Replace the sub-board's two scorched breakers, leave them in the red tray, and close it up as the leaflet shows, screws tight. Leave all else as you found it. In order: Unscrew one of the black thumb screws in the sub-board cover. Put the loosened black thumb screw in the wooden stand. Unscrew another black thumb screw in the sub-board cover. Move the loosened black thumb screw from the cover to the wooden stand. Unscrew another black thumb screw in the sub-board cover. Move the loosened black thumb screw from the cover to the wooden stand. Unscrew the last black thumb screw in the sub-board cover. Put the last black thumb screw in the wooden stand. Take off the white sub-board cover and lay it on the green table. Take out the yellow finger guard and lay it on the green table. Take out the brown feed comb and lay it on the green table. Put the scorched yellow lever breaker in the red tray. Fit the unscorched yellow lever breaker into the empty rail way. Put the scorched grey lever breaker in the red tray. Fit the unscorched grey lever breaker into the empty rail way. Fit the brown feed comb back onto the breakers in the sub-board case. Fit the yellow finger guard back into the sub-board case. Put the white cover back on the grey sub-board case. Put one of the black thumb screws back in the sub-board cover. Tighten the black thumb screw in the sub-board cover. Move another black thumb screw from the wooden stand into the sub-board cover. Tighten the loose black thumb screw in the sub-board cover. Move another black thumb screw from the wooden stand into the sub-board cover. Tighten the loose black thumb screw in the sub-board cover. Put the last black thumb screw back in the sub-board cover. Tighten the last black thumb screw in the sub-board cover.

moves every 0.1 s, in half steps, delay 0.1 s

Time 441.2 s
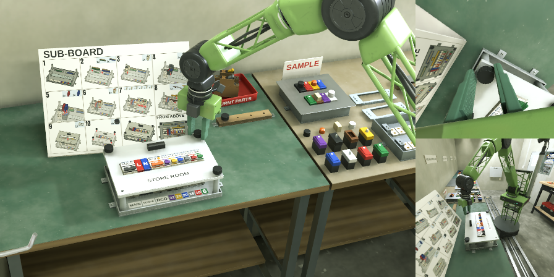C537 R506773604500600500586500449033e585641555

hold
hold
R500476500500494500500
R502450502500486500500
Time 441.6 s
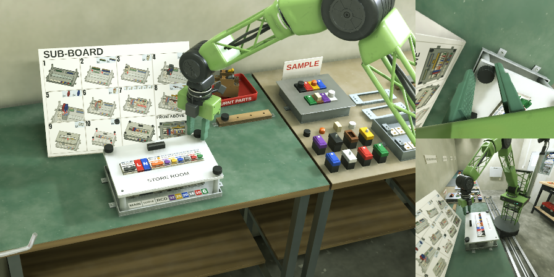C537 R507773604500600500585500448033e585641555

R506436510500464500500
R511438523500442500500
R522454540500432500500
R529472556500428500500
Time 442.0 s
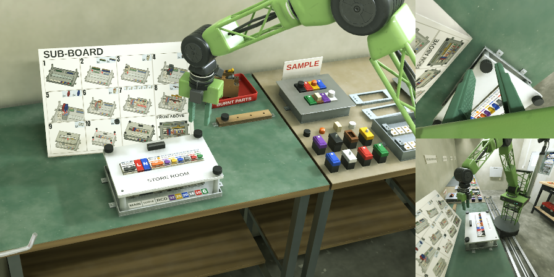C537 R509759608500600500598500479033e592636555

R535490571500430498500
R540500579500432498500
R541508581500432500500
R542512579500432500500
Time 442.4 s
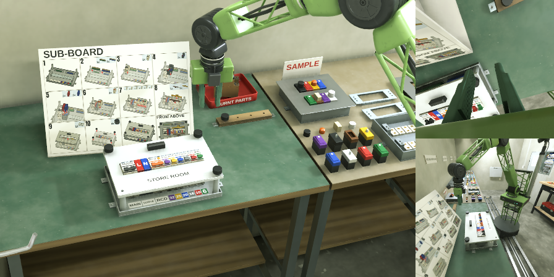C537 R516757624500600500595500532033e596637564

R537518574500432500500
R532528567500430500500
R529540556500428500500
R523550544502428500500
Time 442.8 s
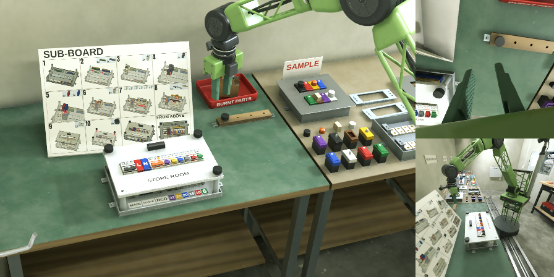C537 R523761638500600499570500571033e598641571

R517562535502430500500
R511570523500432500500
R506568512500446500500
R501556504500464500500
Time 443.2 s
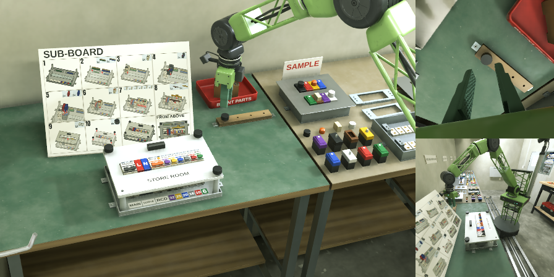C537 R528774646500600500523500597033e597647579

R502532500500482500500
hold
hold
hold
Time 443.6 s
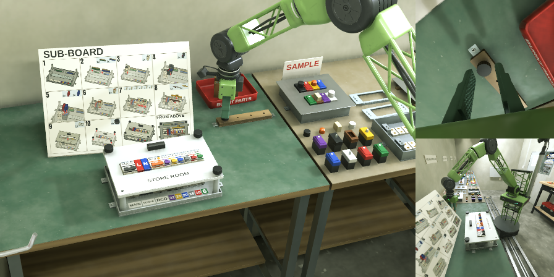C537 R528782647500600500507500600033e595651582

R498512500
R498522500
R500526500
R500522500502500500500
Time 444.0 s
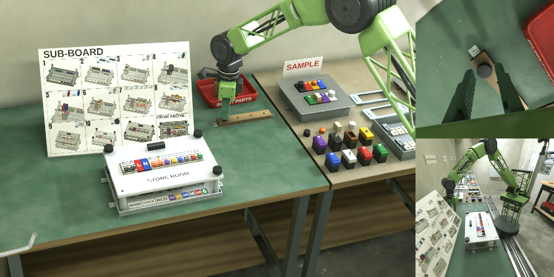C537 R528786647500600499507501600033e593653583

R500514500
hold
hold
R500500500500500500477
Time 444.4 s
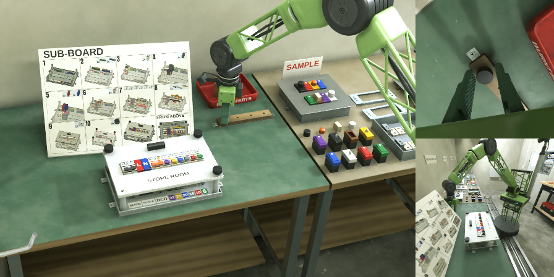C537 R528788647500600500507500600033e593653583

hold
hold
hold
hold
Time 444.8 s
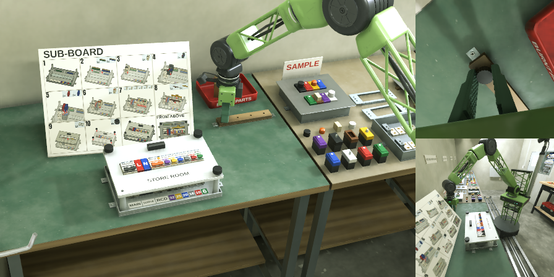C537 R528788647500600500507500600023e593653583

hold
hold
hold
R500484500500498500500
R500464500500494500500
